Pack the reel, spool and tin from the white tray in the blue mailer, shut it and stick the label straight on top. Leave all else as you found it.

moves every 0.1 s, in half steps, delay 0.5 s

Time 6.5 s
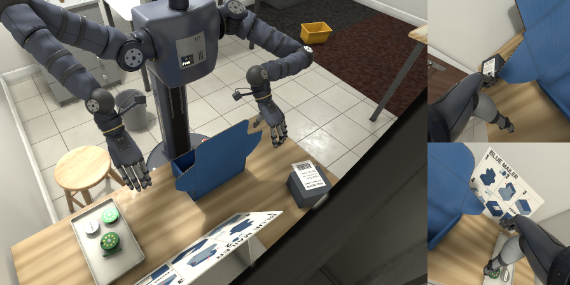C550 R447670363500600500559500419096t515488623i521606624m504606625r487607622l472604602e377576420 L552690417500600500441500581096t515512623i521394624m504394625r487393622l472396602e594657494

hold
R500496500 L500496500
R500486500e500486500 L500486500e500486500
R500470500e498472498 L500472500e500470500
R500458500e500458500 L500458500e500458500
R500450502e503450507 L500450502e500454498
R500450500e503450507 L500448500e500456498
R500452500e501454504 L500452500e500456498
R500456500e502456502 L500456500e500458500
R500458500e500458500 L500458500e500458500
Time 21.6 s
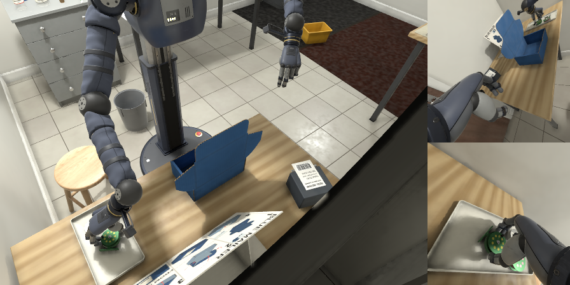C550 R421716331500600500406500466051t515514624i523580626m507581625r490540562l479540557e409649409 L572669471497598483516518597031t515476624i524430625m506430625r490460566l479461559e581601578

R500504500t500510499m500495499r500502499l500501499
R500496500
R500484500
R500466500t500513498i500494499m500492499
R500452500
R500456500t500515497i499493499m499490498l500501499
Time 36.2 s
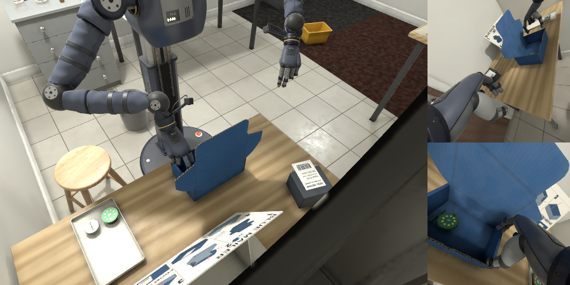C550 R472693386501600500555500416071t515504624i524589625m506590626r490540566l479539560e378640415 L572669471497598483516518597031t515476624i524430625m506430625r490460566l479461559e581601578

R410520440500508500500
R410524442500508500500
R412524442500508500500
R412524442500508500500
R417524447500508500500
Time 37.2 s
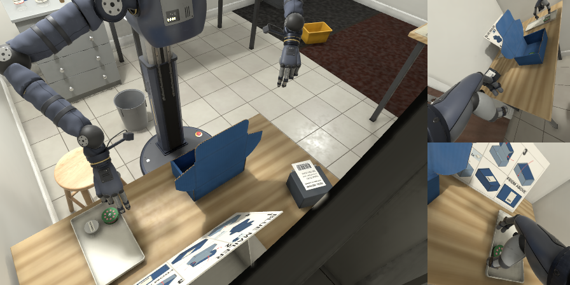C550 R426701356501600500543500410071t515504624i524589625m506590626r490540566l479539560e358615419 L571669471497598483516518597031t515476624i524430625m506430625r490460566l479461559e581601578

R500500500
hold
R500500500
R500508502
R501520504
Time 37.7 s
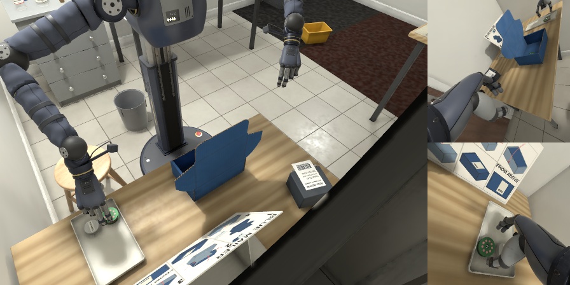C550 R416704349500600501540500408071t515504624i524589625m506590626r490540566l479539560e357613419 L572669471497598483516518597031t515476624i524430625m506430625r490460566l479461559e581601578

R501534504
R499544504
R499546504
R500542502t500504500i500496500m500496500e512526498
R500530500t500512500i500488500m500488500
R500518498t500512500i500488500m500488500
Rt500511500i500488500m500488500
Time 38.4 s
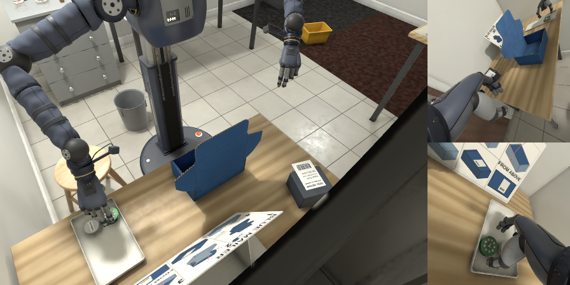C550 R416708350501600500540500408071t515504624i524589625m506590626r490540566l479539560e358616419 L572669471497598483516518597031t515476624i524430625m506430625r490460566l479461559e581601578

Rt500510500i500495500
Rt500497500i499500500m500494500
Rt500501500i499498500m500498499
Rt501509498i499494499m500495498r500500498l500500498
Rt501518497i500491499m500494498r500500497l501500497
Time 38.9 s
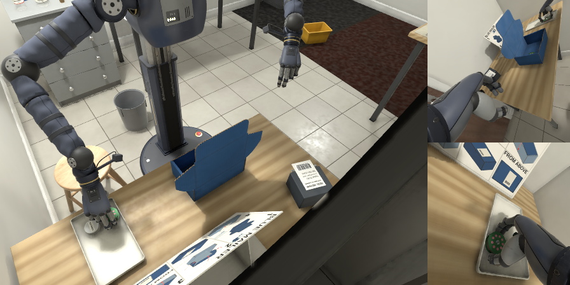C550 R416718350500600501540500408048t515515625i524578626m506578626r490540566l479539560e361623419 L572669471497598483516518597031t515476624i524430625m506430625r490460566l479461559e581601578

Rt501517497m500493498r500500497
Rt501517497i499491498m500490497r500500497l501501497
Rt501517497i499491498m500489497r500500497
Rr500500497l500500498
Rr500500497l500500498
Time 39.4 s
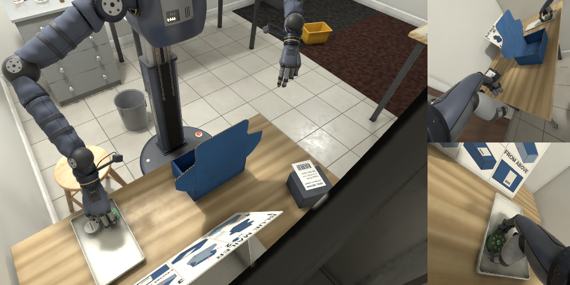C550 R416718350500600500540500408042t516517624i523573625m506574625r490540565l479539558e361623419 L572669471497598483516518597031t515476624i524430625m506430625r490460566l479461559e581601578

hold
Rr500501498l500501498
R500490502
R500478502
R500462500r499501499l500501499
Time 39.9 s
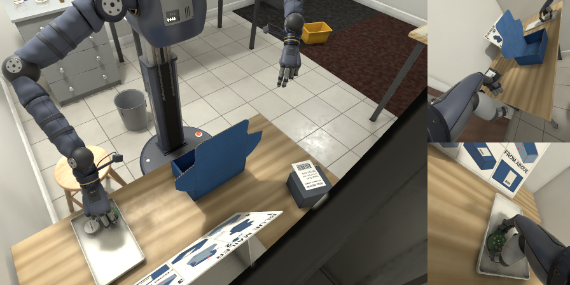C550 R416718350500600500540500408040t515518624i524572625m506574626r490540560l479540555e361623419 L572669471497598483516518597031t515476624i524430625m506430625r490460566l479461559e581601578

R500452500
R498456500
R500470500r500501499
R500486500
hold
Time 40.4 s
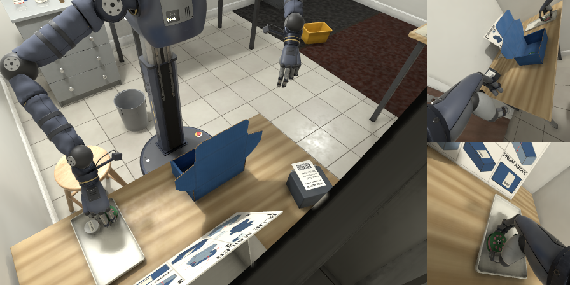C550 R416713350501600500540500408040t515518624i524572625m506574626r490541557l478541552e359620419 L571669471497598483516518597031t515476624i524430625m506430625r490460566l479461559e581601578

hold
hold
R511496508500498500500
R526492516500494500500
R546486527500488500500
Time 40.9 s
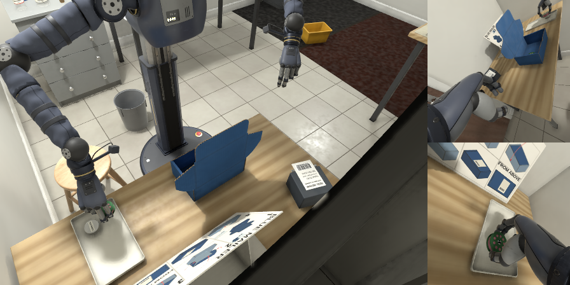C550 R416707350500600500540500408040t515518624i524572625m506574626r490542556l478542551e357614419 L572669471497598483516518597031t515476624i524430625m506430625r490460566l479461559e581601578

R563482538500484500500
R578478546500480500500
R587476552500478500500
R591476554500478498500
R589476554500478498500
R591476554500476500500
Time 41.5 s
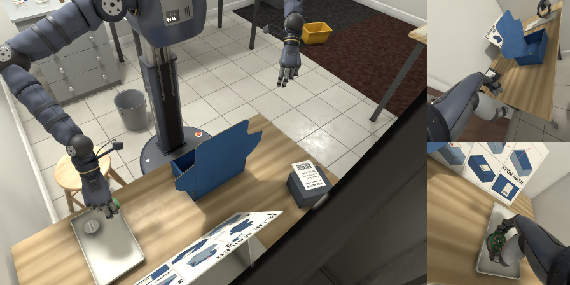C550 R423705354500600500545500411040t515518624i524572625m506574626r490542556l478542551e358615419 L571669471497598483516518597031t515476624i524430625m506430625r490460566l479461559e581601578

R591478554500476500500
R591478554500478500500
R590480556500478500500
R590484556500478498500e551540482
R591490554500478498500
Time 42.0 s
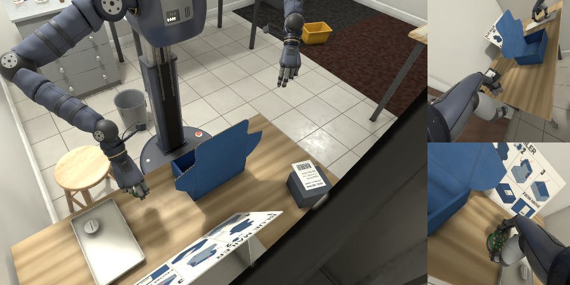C550 R446698368501600500562500422040t515518624i524572625m506574626r490542556l478542551e362622417 L572669471497598483516518597031t515476624i524430625m506430625r490460566l479461559e581601578

R591494554500476500500t503517497r500501499
R591500554500476500500
R583500549500480500500
R572500545500484500500
R553500535500488500500
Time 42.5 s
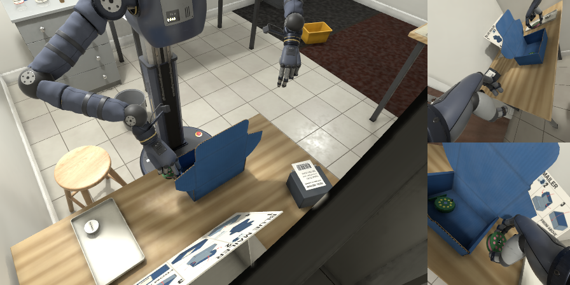C550 R471694383501600500577499436040t515518624i524572625m506574626r490542556l478542551e375634413 L572669471497598483516518597031t515476624i524430625m506430625r490460566l479461559e581601578

R533500521500492498500
R515500508500496498500
Rt500517497
R500500500
hold
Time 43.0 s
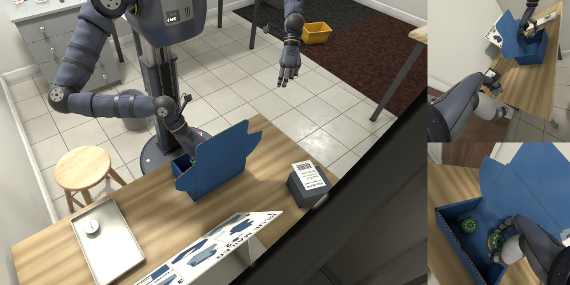C550 R493693396500600500588500452040t517518624i524572625m506574626r490543556l478542551e391644410 L572669471497598483516518597031t515476624i524430625m506430625r490460566l479461559e581601578

R500502500
R500516500
R500534500
R500562502
R500582500
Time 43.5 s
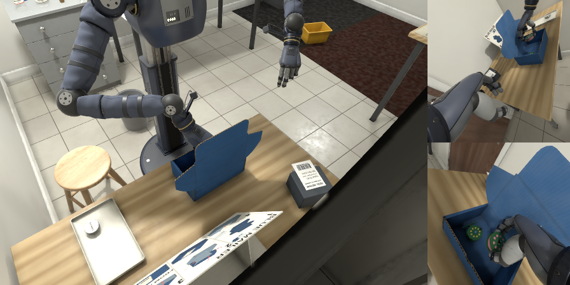C550 R496693398501600500589499454040t516518624i524572625m506574626r490543556l478542551e393645410 L572669471497598483516518597031t515476624i524430625m506430625r490460566l479461559e581601578

R500582500
R500568500
R500546502
R500524500t501513498i499494499m500492498
R500510500t500504500i500498500m500497500
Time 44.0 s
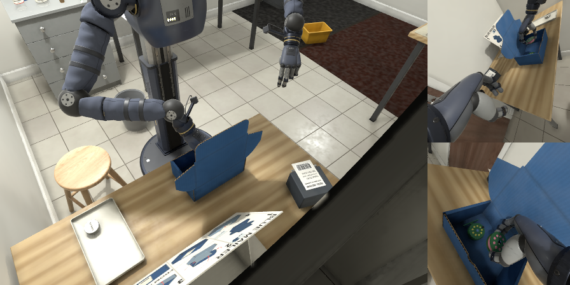C550 R496703398501600501589499454040t516518624i524572625m506574626r490543556l478542551e394649414 L572669471497598483516518597031t515476624i524430625m506430625r490460566l479461559e581601578

R500506500t500499500i500501500m500501500
Rt500498500i500502500m500502500
Rt500497500i500503500m500504500
Rt500496500i500504500m500505500
Rt500492500i500510500m500509500r500498504l500499502
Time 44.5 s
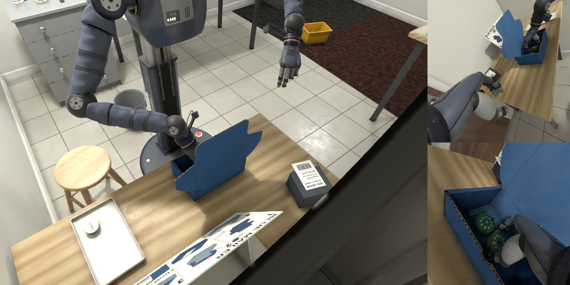C550 R496717398501600501589499454040t516518624i524572625m506574626r490543556l478542551e395653417 L572669471497598483516518597031t515476624i524430625m506430625r490460566l479461559e581601578

Rm500507499l501498505
Rt500497500r500498507l500499503
R500498500l500500502
R500488500r500500504l500500502e500490490
R498472500r500500502e496484485
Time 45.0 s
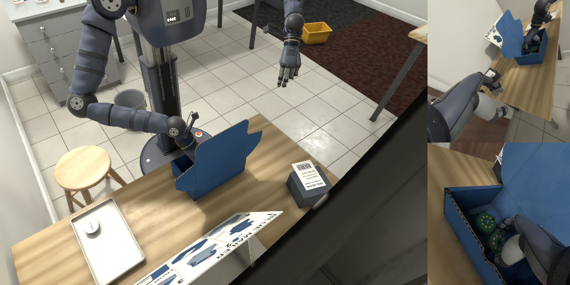C550 R496717398501600501589499454051t515513624i524578625m506579626r490543556l478542551e395653417 L572669471497598483516518597031t515476624i524430625m506430625r490460566l479461559e581601578

R498448500r500500502l500500502e492480485
R496430499r500500502l500500502
R485422490500502502500
R470428481500506502500t500499500i500501500m500501500
R448446468500510500500
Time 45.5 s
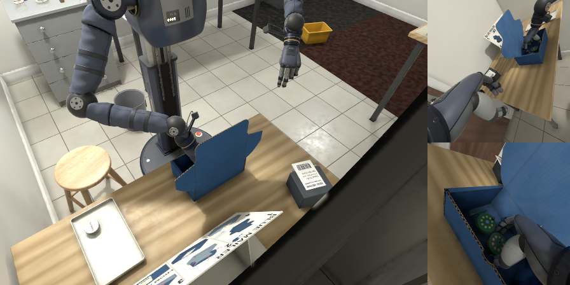C550 R496715398501600500589499454062t515508624i524585625m506585625r490540564l478540556e395651415 L572669471497598483516518597031t515476624i524430625m506430625r490460566l479461559e581601578

R430466457502514500500l501499501
R417480449502516500500
R410488442500518500500
R408498441500520500500
R410504442500520500500
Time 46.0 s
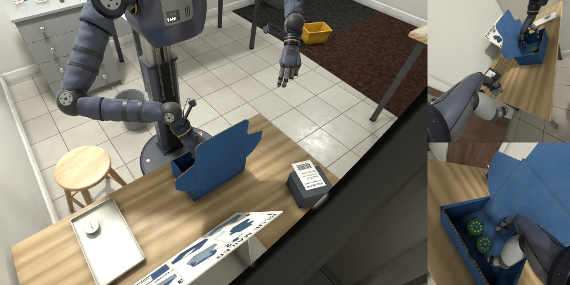C550 R492698395501600500587499451063t515508624i524585625m506586625r490540566l478540559e388643411 L572670471497598483516518597031t515476624i524430625m506430625r490460566l479461559e581601578

R410508442500520500500
R408512441500520500500
R408514443500520500500
R408514441500518500500
R408516441500518502500
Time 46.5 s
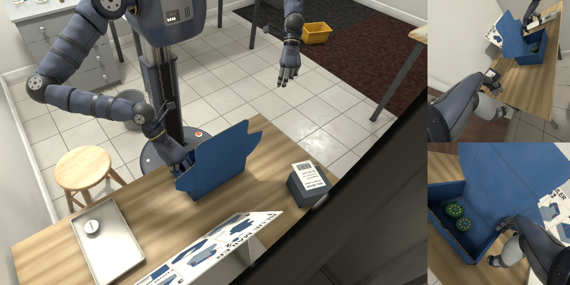C550 R469694381501600500578499438063t515507624i524586625m506586625r490540566l479539560e370630414 L571669471497598483516518597031t515476624i524430625m506430625r490460566l479461559e581601578

R408516441500520502500
R408516441500520500500
R408516441500520500500
R408518443500520500500
R410516444500520500500
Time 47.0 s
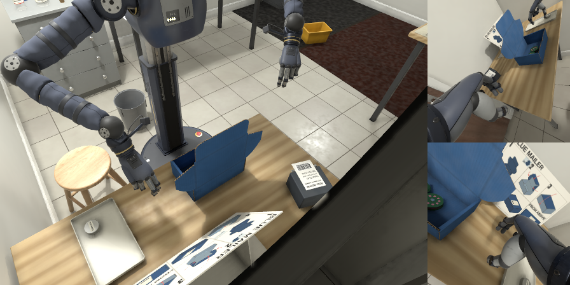C550 R444697365501600500566499425063t515507624i524586625m506586625r490540566l479539560e360618417 L571669471497598483516518597031t515476624i524430625m506430625r490460566l479461559e581601578

R417516447500518500500
R426514452500516502500
R445510463500512502500
R463506476500508500500
R481502489
